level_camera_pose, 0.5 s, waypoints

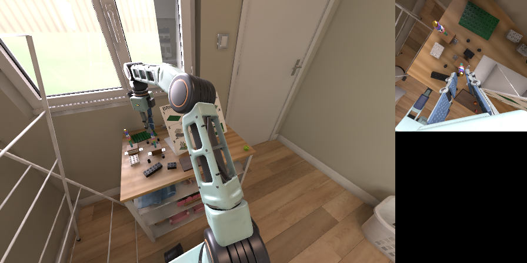R -253 407 574, 0 100 0, 22 0 98, 25. Base. Camera 596, 0 60 80, 100 0 0
R437602394500600500522500598025 B500500500

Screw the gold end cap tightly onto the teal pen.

R437602394499600500422499563025
